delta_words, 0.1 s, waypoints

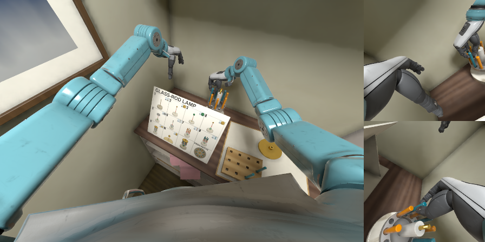R 180 476 554, -2 100 2, -65 -3 76, 1, tips 16 35 124, 16 57 126, 7 45 63. L -29 346 558, 10 99 12, -47 15 -87, 96, tips 15 12 123, 21 -106 124, 4 -106 125. Base. Camera 702, 0 82 57, 100 0 0

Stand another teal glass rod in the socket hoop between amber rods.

R down 3 close 1t501508498i501493498m500500500 L left 1 up 1 B500500500
